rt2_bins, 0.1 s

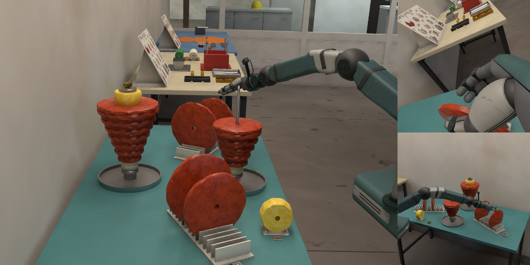R 805 425 235, 33 84 -43, 89 -43 -16, 35, tips 15 22 124, 21 72 125, 4 72 126. Base. Camera -987 856 665, 93 -18 -31, -18 -98 2

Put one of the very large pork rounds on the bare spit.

0 131 128 122 127 127 129 163 128 128 128 128 128 128 128 128 128 128 128 128
